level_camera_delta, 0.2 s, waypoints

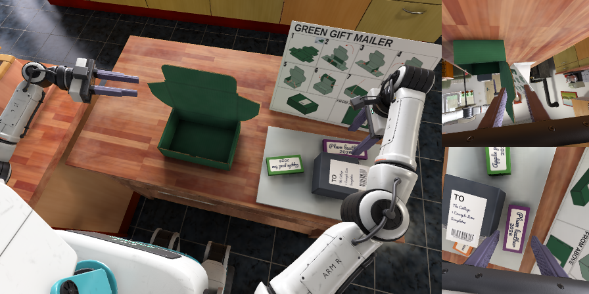R 381 686 301, 0 100 -7, 11 7 99, 72. L -305 593 460, 95 31 4, -4 0 100, 40. Base. Camera 1614, -5 92 38, 100 5 0

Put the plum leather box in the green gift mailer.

R502542500500501500500 L501500500 B500500500
